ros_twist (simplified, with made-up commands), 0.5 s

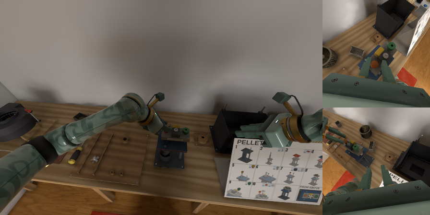R 413 -245 349, 46 45 -76, 70 -71 0, 27. L 459 22 283, 33 -54 -78, -85 -53 0, 30. Base. Camera 123 8 699, 73 8 -67, 11 -99 0

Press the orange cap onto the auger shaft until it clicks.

right_twist: {linear: {x: 0.000, y: 0.000, z: 0.000}, angular: {x: 0.00, y: 0.00, z: 0.00}}
right_gripper: {position: 0.027}
left_twist: {linear: {x: 0.001, y: 0.000, z: 0.003}, angular: {x: 0.00, y: 0.00, z: 0.00}}
left_gripper: {position: 0.000}
cmd_vel: {linear: {x: 0.000, y: 0.000}, angular: {z: 0.000}}
